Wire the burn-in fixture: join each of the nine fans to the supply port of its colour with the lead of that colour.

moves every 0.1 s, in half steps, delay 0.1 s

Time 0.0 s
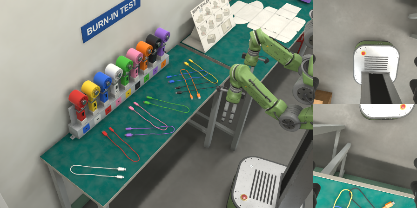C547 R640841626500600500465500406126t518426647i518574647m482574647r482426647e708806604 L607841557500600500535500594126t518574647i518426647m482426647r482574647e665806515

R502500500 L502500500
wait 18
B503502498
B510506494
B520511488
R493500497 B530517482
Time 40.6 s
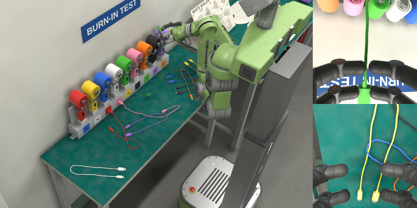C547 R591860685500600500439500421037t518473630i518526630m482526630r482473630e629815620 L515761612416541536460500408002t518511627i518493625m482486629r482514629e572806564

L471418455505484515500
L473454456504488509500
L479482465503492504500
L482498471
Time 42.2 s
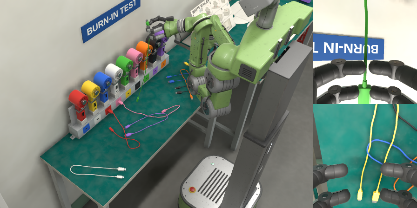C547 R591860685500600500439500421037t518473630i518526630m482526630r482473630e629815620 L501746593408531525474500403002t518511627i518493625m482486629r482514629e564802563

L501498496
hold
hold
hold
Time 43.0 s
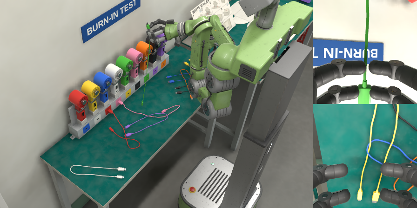C547 R591860685500600500439500421037t518473630i518526630m482526630r482473630e629815620 L501753593408531524475500403002t518511627i518493625m482486629r482514629e566808560

L546622517498498488500
L558618523495500485500
L564614526494500479500
L566614526495500473500
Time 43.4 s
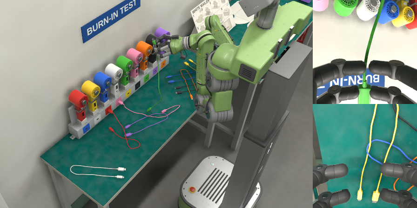C547 R591860685500600500439500421037t518473630i518526630m482526630r482473630e629815620 L513781597410539522476500403002t518511627i518493625m482486629r482514629e576824545

L564612526494500469500
L562612527491500465500
L561610529491500463500
L559610533490500461500
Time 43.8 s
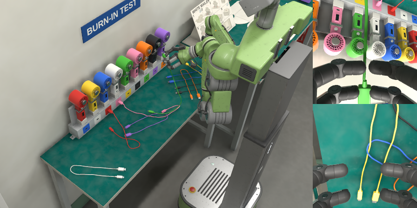C547 R591860685500600500439500421037t518473630i518526630m482526630r482473630e629815620 L526806603421559519477500403002t518511627i518493625m482486629r482514629e578826540

L551610541490504457500
Re500502500 L540608549489506455500e493492516
L523606557488512451500e483496528
L506606562488520449500e475504540
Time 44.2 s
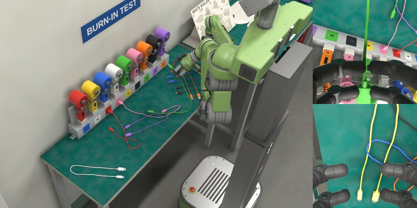C547 R591860685500600500439500421037t518473630i518526630m482526630r482473630e629815620 L536827611440578515475499403002t518511627i518493625m482486629r482514629e578826542

L488606562487528454500
L471604561486534462500
L455606554490536471500
L446610547494534479500
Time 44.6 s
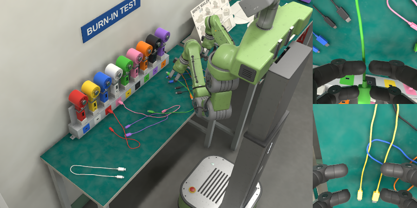C547 R591860685500600500439500421037t518473630i518526630m482526630r482473630e629816620 L535854626473596512455498410002t518511627i518493625m482486629r482514629e570829553

L445610543495528487500
L445606541498520492500
L448584537502512498500
L452556534504506499500
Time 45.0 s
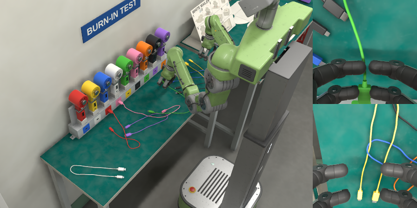C547 R591860685500600500439500421037t518473630i518526630m482526630r482473630e629816620 L524877635485598510441499419002t518511627i518493625m482486629r482514629e563829560

L460526526
L471508518
L483500509
hold
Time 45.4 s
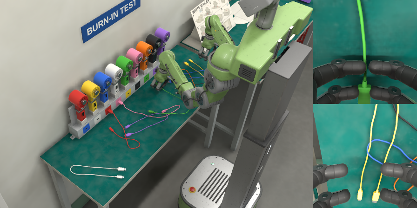C547 R591860685500600500439500421037t518473630i518526630m482526630r482473630e629816620 L517883640485598511439500420002t518511627i518493625m482486629r482514629e559827564

hold
hold
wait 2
L500498498
hold
